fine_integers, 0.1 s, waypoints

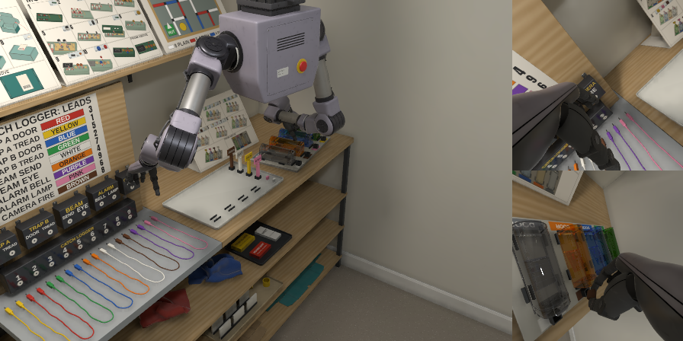R 254 -407 131, -42 -16 -89, 63 -76 -17, 3, tips 15 35 124, 22 60 125, 5 45 63, -12 43 55, -28 40 51. L 246 377 204, 0 0 -100, -100 0 0, 96, tips 15 12 123, 26 -105 124, 5 -106 125, -16 -106 122, -40 -102 103. Base. Camera -1077 1075 1060, 64 -59 -49, -69 -73 -2
25382,-40655,13085,-28469,-10943,7254,299,1487,3454,12368,2161,6004,12498,500,4503,6283,-1179,4296,5548,-2764,3968,5125,24573,37676,20412,-22209,22210,-12,9600,1503,1199,12309,2592,-10543,12444,500,-10619,12530,-1611,-10632,12169,-3972,-10202,10319,0,0,0

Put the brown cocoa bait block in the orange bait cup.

26446,-44519,13677,-31317,-4580,6671,0,1703,4303,12135,2063,5121,12167,500,4505,6275,-1168,4300,5540,-2741,3976,5118,24562,37676,20410,-22213,22213,-1,9600,1500,1194,12310,2592,-10540,12445,500,-10616,12531,-1611,-10632,12169,-3972,-10201,10319,-45,15,4
